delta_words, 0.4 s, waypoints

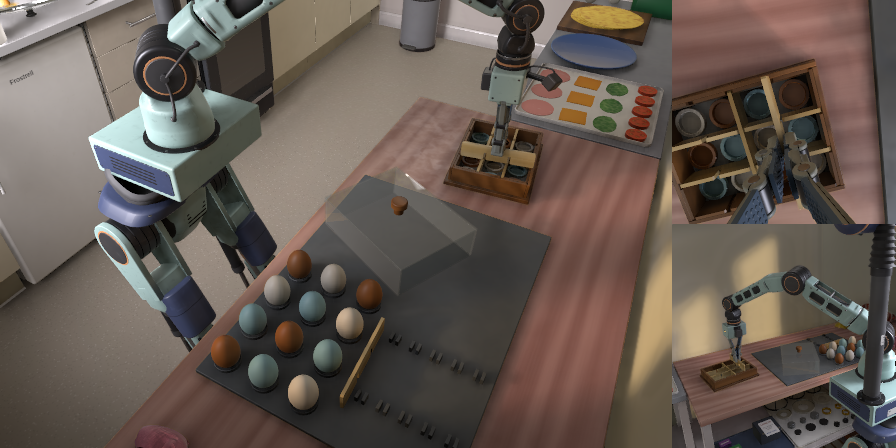R 345 636 948, 6 100 -3, -39 0 -92, 4. Base. Camera 720, 0 67 74, 100 0 0

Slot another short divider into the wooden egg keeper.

R left 1 down 5 near 1 tipaway 1 tipleft 3 close 4 B500500500
